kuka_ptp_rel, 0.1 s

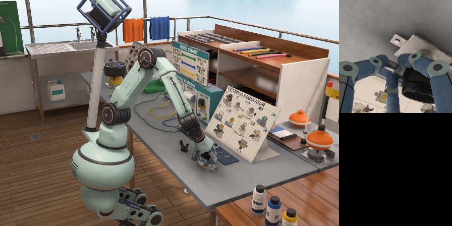R joints 68 23 112 61 43 158, 274 -428 56, 50 -3 -87, 3 100 -1, 19, tips 0 -20 147, 16 3 146, -15 3 146. Torso joints 154. Base. Camera -593 -1580 883, 45 81 -38, 88 -48 0

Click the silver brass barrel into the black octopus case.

GRIP(3.4)
